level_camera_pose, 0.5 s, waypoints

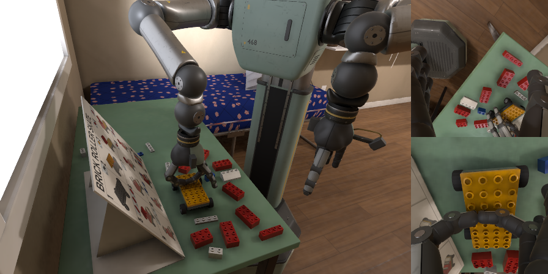R -34 486 550, -3 100 -2, 94 4 34, 0, tips 0 -10 127, 23 83 142, 0 4 129, -23 83 142. L 294 358 468, 0 100 1, -62 0 -78, 126, tips 0 76 145, 23 -74 147, 0 -74 147, -23 -74 147. Base. Camera 530, 3 50 86, 100 -5 0
R491622387497600498594504534000t500500500i500500500m500500500r500500500 L574590367500600501438500422126t500500500i500500500m500500500r500500500 B500500500

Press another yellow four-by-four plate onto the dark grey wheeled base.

R491627388497600499594504534000t500510495m500484491r500498501
